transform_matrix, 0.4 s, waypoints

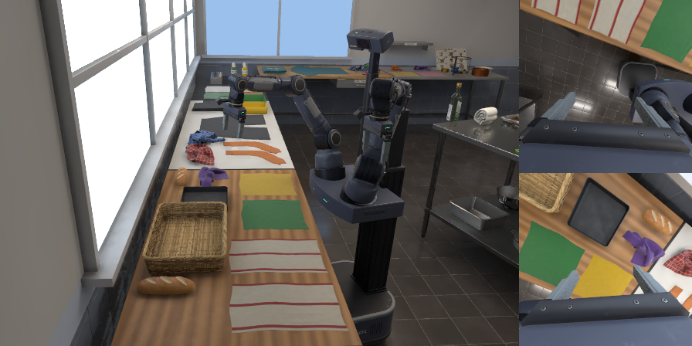R 572 -146 319, 10 -6 -99, 37 -93 9, 101. L 209 442 393, 0 0 -100, 0 -100 0, 110. Base. Camera 1037 1662 905, -29 -87 -39, -95 31 2
right matrix: 0.926 0.367 0.095 0.572 0.373 -0.926 -0.063 -0.146 0.065 0.094 -0.993 0.319; gripper: 0.101
left matrix: 1.000 0.000 -0.002 0.209 0.000 -1.000 -0.002 0.442 -0.002 0.002 -1.000 0.393; gripper: 0.110
base: 0.000 0.000 0.000

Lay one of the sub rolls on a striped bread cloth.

right matrix: 0.803 0.573 0.167 0.610 0.591 -0.802 -0.087 -0.208 0.084 0.168 -0.982 0.279; gripper: 0.097
left matrix: 1.000 0.000 -0.001 0.209 0.000 -1.000 -0.001 0.442 -0.001 0.001 -1.000 0.393
